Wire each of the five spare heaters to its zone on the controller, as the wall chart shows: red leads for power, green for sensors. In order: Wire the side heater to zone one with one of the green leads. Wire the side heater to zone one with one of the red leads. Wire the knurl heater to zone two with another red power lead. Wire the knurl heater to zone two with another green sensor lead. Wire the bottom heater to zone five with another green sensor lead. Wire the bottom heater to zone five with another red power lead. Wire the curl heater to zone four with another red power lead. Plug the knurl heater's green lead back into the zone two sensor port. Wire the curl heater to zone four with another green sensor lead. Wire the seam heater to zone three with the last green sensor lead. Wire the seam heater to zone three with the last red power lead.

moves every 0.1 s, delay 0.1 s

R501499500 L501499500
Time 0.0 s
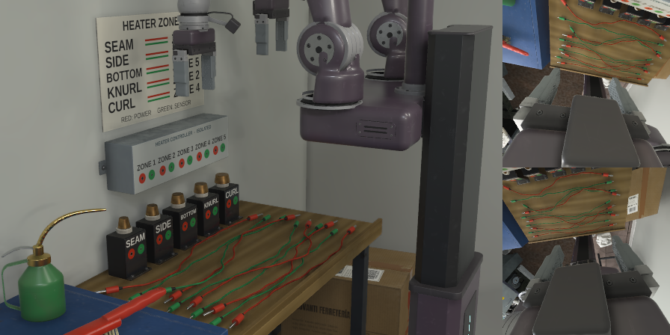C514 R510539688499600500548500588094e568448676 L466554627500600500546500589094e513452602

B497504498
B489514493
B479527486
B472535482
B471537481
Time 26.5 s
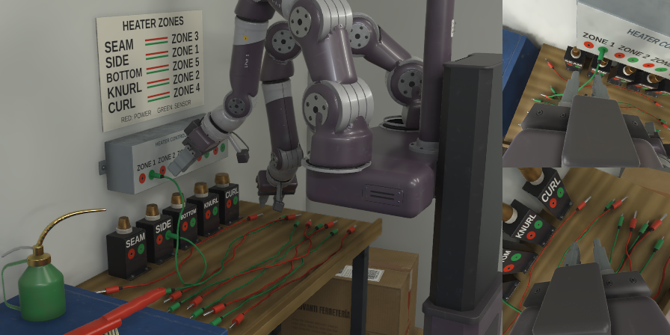C514 R509639699485571569599505516028e516530660 L454601635433571523531499595028e506496606

R509506524500512501500 L499534458499483500500
R508506523500512501500 L494537461500484501500
R505506522501512501500 L491539463500484501500
R503506522501512501500 L490539466500484500500
R500506522500512501500 L486539471500485500500
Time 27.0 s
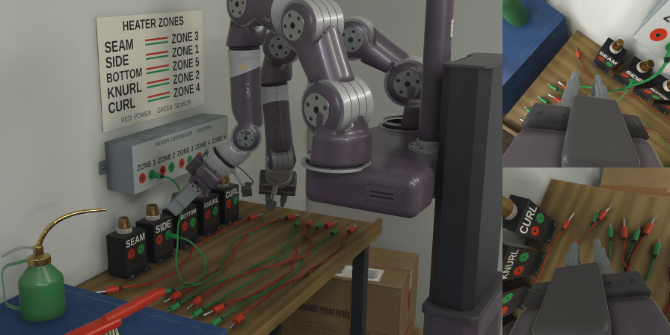C514 R513643713500571571599507493028e517535670 L451621614430571501501499600028e495513611

R498507521500512501500 L482538476500485500500
R494508520500511501500 L479534484500487500500
R490508519501510501500 L476530491500488500500
R487507517501510501500 L474526499500490500500
R485507515500509500500 L473522504500491500500
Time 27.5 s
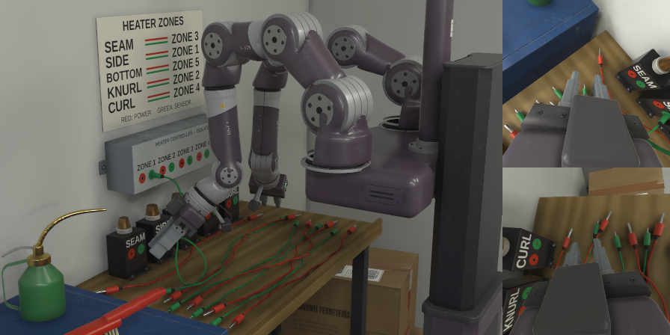C514 R509648724514571569595509472028e516541677 L440640605432571483476499597028e483532612

R483507515500508500500 L471520508500492500500
R483507514501508500500 L471518512500493500500
R484506513501507500500 L471517513500493500500
R485505511500506501500 L472517512500494500500
R489504508500505501500 L478513510501495500500
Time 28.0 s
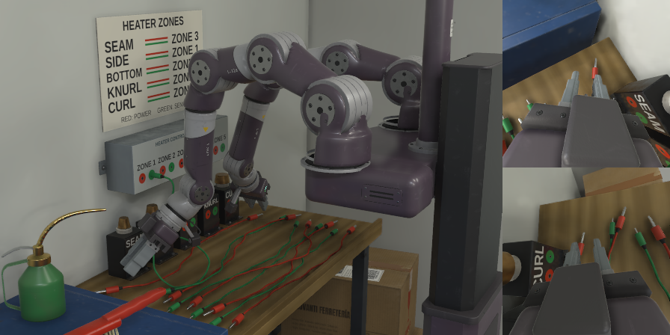C514 R499652733526571566589509456028e514551680 L422652611435571472461500592028e477545615

R494502504500503500500 L485508507501497500500
L493503503
R500499500
L501499500500500501500
hold
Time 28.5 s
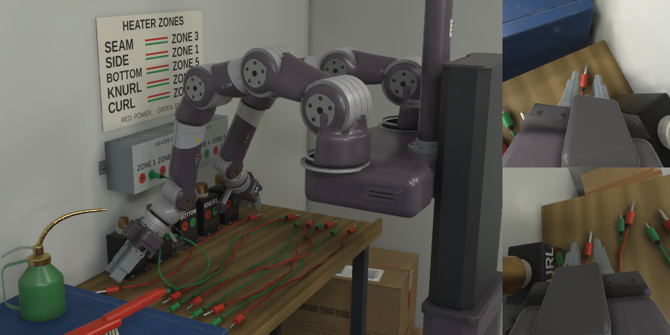C514 R497653734527571565588509454028e514554680 L418654613436571471458500591028e476549615

hold
hold
hold
R500504502500499501500 L500504499500500500495
R498510503500498501500 L500509499
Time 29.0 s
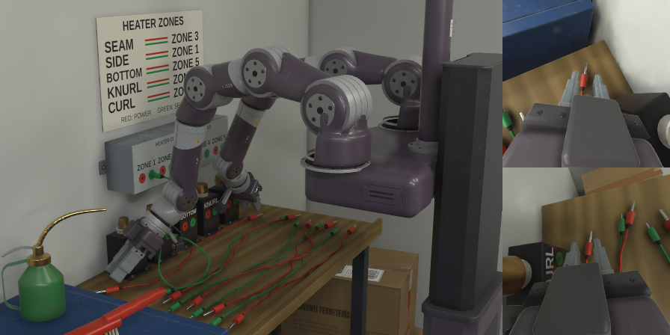C514 R497654735527571565588509454028e514555681 L418655613436571471458500591024e476550615

R499512502 L501511499
R500511501500499500500 L501510499
R500509500 L501509499
R501508499 L501508499
hold
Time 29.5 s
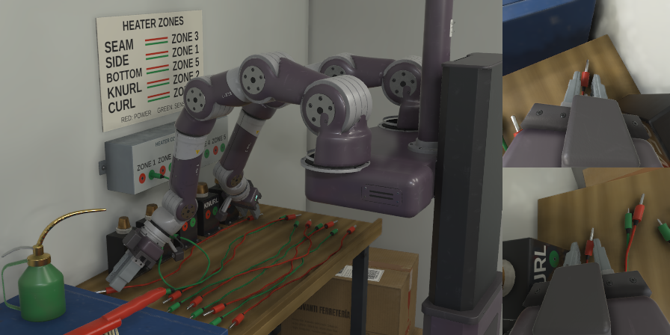C514 R496661735526571566589509455028e515562681 L418661613436571470458500591023e476556615

hold
L501499500
R501499499500500500472 L501499500500500500477
L501499500
R501499500
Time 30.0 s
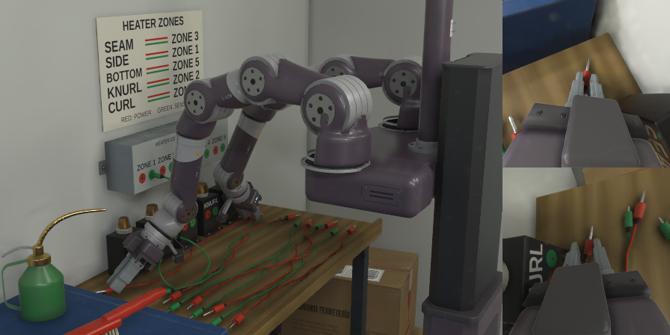C514 R496661735526571566589509456014e515562681 L418661613436571470458500591013e476556615

L501499499
hold
hold
R502493497 L502496500
R505485494 L504493500
R510480488500498500500 L506488499
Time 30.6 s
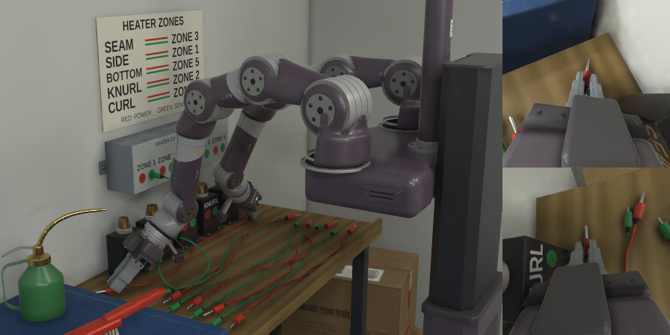C514 R496659735525571566589509456013e515558680 L418661613436571471458500591013e476555615

R517478483500495499500 L509484498
R527482477500492499500 L513483497500501500500
R536488472500489498500 L517485495500503500500
R539491468499486498500 L521488493500505500500
R536492467499485498500 L525492491500506500500
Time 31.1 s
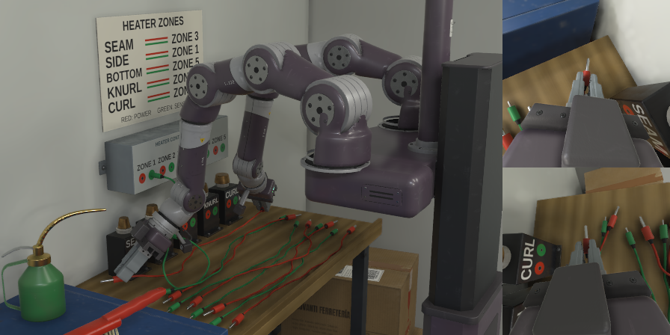C514 R509650723516571569595508470013e516542675 L424653612435571473461499592013e478545616

R526492465500484498500 L528494489500507500500
R513491464500483498500 L530495487500507500500
R502490465500482498500 L530496486500508500500
R494489465499481499500 L530496487499508500500
R488489466499481499500 L530494487499509500500
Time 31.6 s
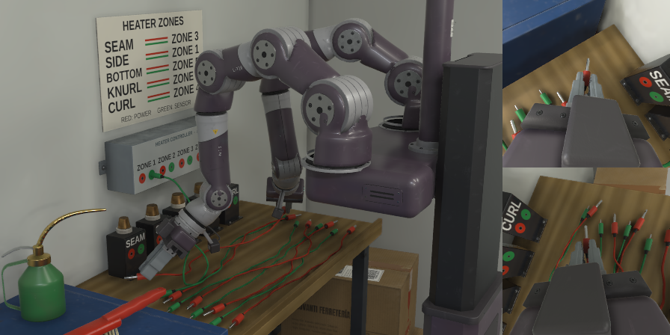C514 R517646704495571570600505502013e516536661 L440651605432571483475499597013e483540614

R485489466500482499500 L529490487500509500500
R482489466500482499500 L525483488500510500500
R479489465500481499500 L520477489500510500500
R478488465500481500500 L513472490500510500500
R476488465500481500500 L507469492500510500500
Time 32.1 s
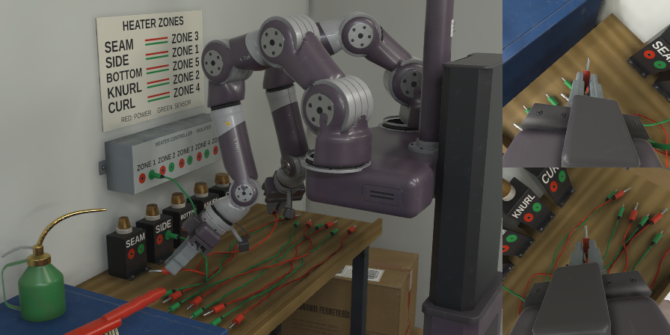C514 R508640685473571565593503536013e517530645 L453642599430571495493500600013e486531609

R476489465499482499500 L502467494500509500500
R476488465499482499500 L499466495500508500500
R476488466500481500500 L495466497500507500500
R477488466500481500500 L493466498500507500500
R477488465500481500500 L493466498500507500500
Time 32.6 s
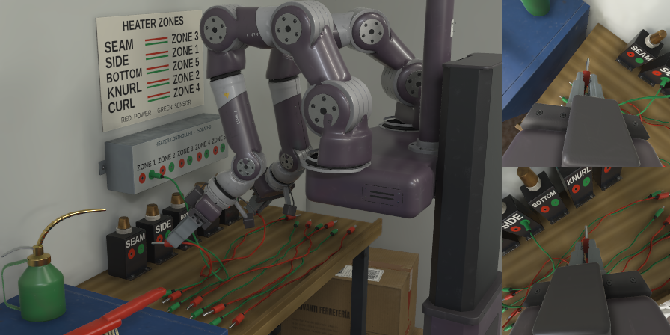C514 R494634666453572552576502565013e520523634 L453624596431572507509499600013e487513596

R475489466500481499500 L493466498500507500500
R470491472500482499500 L493467499500507500500
R465492480499483500500 L492467500500508500500
R459498499499486500500 L491468501499509500500
R455504516500491500500 L491472503500509500500
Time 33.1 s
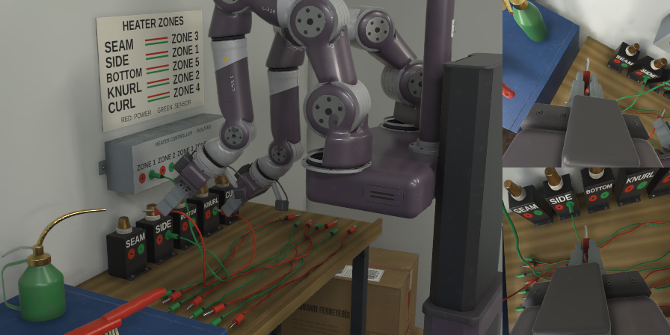C514 R475629653439572533548500588013e520520635 L448605595433572518525500597013e495495583

R456508522500494500500 L490478506500510500500
R460511517499495501500 L490484508500511500500
R470518505499497501500 L490494510500511500500
R481523493 L491503511500511500500
R487526486 L493507511501509500500
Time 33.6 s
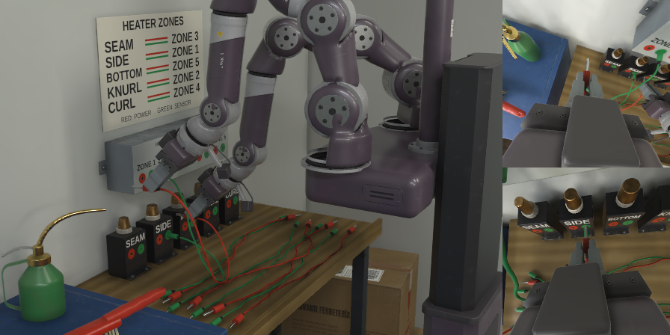C514 R456636658437573528541501591013e514530642 L443599599437572529542500591013e496491578

R490527484 L495506509501507500500
R493522487 L497504507500505500500
R496515491 L499502504500504500500
R499507496 L501500502
L502499501
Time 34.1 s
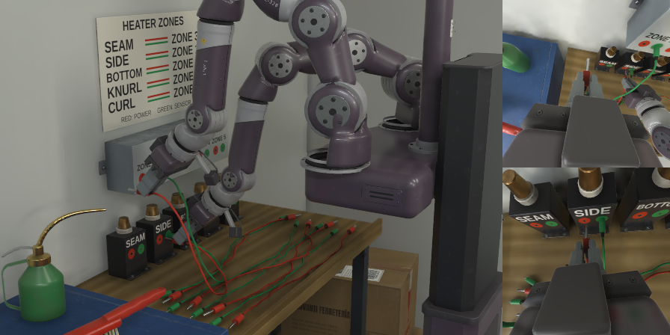C514 R451648651437572528542501591013e511541638 L440602603441572536552499586013e493493578

hold
hold
hold
hold
R501499500
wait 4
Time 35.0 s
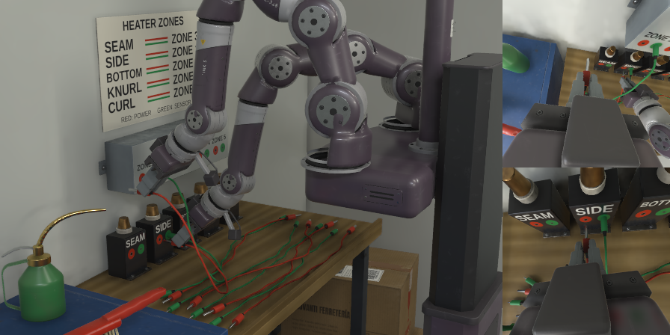C514 R451648651437572528542501591013e511541638 L440602603441572536552499586013e493493578

hold
R501499501 L502499501
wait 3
R499499502501500500500
R495498504
R493498505
R493499505
